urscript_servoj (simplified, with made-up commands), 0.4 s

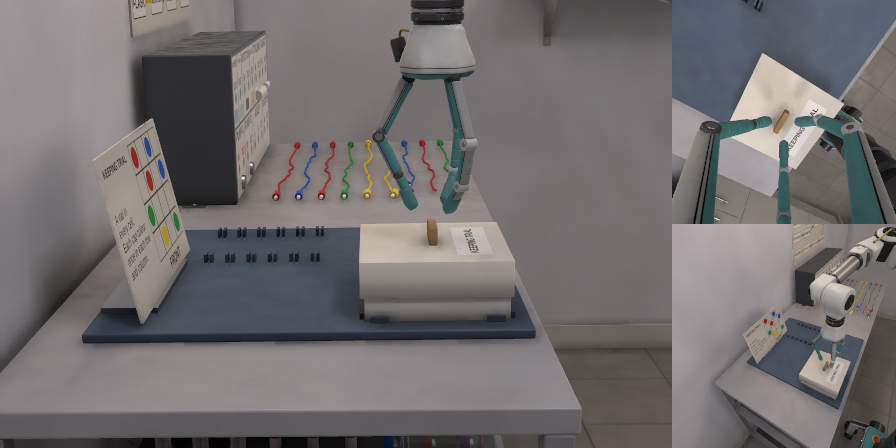R joints 116 28 -106 111 -75 78 75, 420 -6 131, 0 1 -100, -100 -6 0, 39, tips 0 -28 199, 22 13 199, -21 12 199. Torso joints 283. Base. Camera 422 1151 403, 10 -96 -25, -100 -9 -2
servoj([2.0285, 0.4913, -1.8543, 1.9410, -1.3095, 1.3529, 1.3128])
rq_move(198)
set_thumb([0.000, -0.028, 0.199])
set_index([0.022, 0.013, 0.199])
set_middle([-0.021, 0.012, 0.199])
set_torso([0.283])
set_base([0.000, 0.000, 0.0000])

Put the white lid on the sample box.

servoj([2.0953, 0.5008, -1.7933, 1.9144, -1.2194, 1.4340, 1.2849])
rq_move(197)
set_thumb([0.000, -0.026, 0.200])
set_index([0.024, 0.014, 0.199])
set_middle([-0.023, 0.013, 0.199])
